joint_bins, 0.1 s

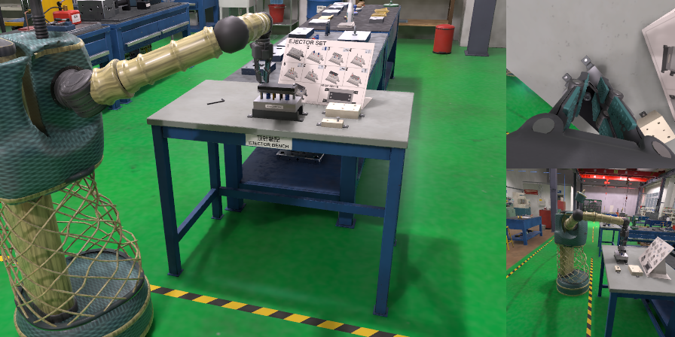R joints 118 43 62 86 112 81 -24, 841 -275 157, 3 5 -100, 88 -48 0, 18. Torso joints 552. Base. Camera -621 -1765 706, 62 66 -42, 72 -69 -3

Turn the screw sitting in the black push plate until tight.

128 129 129 129 128 129 118 42 128 128 128 128
